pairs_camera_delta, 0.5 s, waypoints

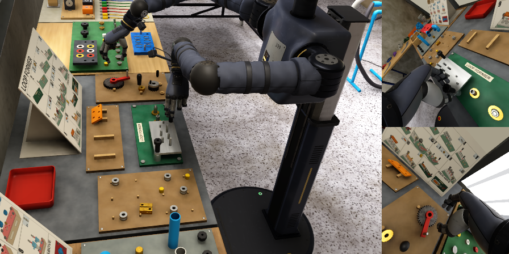R -306 -277 1618, -8 80 60, -93 16 -33, 42, tips 15 18 124, 24 75 125, 6 75 125, -10 40 66, -21 39 60. L -69 -57 1403, -8 79 60, 10 -59 80, 26, tips 15 -26 124, 24 -67 125, 6 -67 125, -10 -40 66, -22 -39 59. Base. Camera 890, 8 -79 -60

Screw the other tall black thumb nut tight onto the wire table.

R: position x=+0 y=+0 z=+0 grip=-1 index index_x=+0 index_y=+0 index_z=+0 middle middle_x=+0 middle_y=+0 middle_z=+0 ring ring_x=+0 ring_y=+0 ring_z=-1 little little_x=+0 little_y=+0 little_z=+0 | L: position x=+0 y=+1 z=+0 rotation rx=-1.6 ry=+15.9 rz=+12.1 grip=-22 thumb thumb_x=+2 thumb_y=-18 thumb_z=-4 index index_x=-1 index_y=+10 index_z=-2 middle middle_x=+0 middle_y=+10 middle_z=-3 ring ring_x=+0 ring_y=+0 ring_z=-2 little little_x=+0 little_y=+0 little_z=-1 | base forward=+0 left=+0 turn_left=+0.0
